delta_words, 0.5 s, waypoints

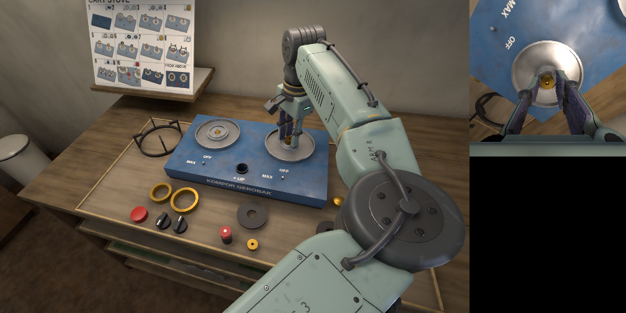R 122 442 466, 0 100 0, -47 0 88, 30. Base. Camera 554, -6 74 67, 100 8 0

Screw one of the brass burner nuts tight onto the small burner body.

R right 0 ccw 65 B500500500
